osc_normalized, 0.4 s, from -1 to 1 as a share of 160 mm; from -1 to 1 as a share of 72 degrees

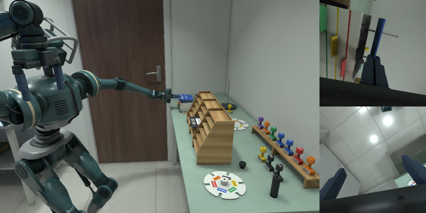R 356 -323 447, 0 0 -100, 0 100 0, 110. L 484 784 108, 94 33 -12, 11 4 99, 1. Base. Camera 878 -765 594, -33 88 -33, 94 33 -4

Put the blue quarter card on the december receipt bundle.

[0.000, 0.000, 0.000, 0.000, 0.000, 0.000, -1.00, 0.000, -0.001, -0.026, 0.000, 0.000, 0.000, 1.00, 0.000, 0.000, 0.000]
